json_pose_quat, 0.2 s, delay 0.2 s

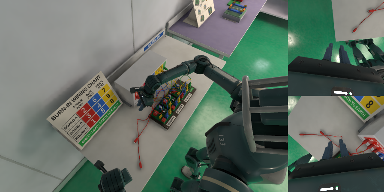R 535 -9 224, 21 27 -94, 80 -60 1, 22. L 380 380 292, 8 -3 -100, -38 -92 0, 22. Base. Camera 251 398 1055, 30 -48 -82, -84 -54 1
{"right": {"position": [0.535, -0.009, 0.224], "rotation": [0.074, -0.881, -0.440, -0.158], "gripper": 0.022}, "left": {"position": [0.380, 0.380, 0.292], "rotation": [0.007, 0.980, -0.194, 0.042], "gripper": 0.022}, "base": [0.000, 0.000, 0.000]}

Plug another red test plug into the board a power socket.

{"right": {"position": [0.513, 0.072, 0.176], "rotation": [0.183, -0.746, -0.597, -0.233]}, "left": {"position": [0.381, 0.380, 0.292]}}
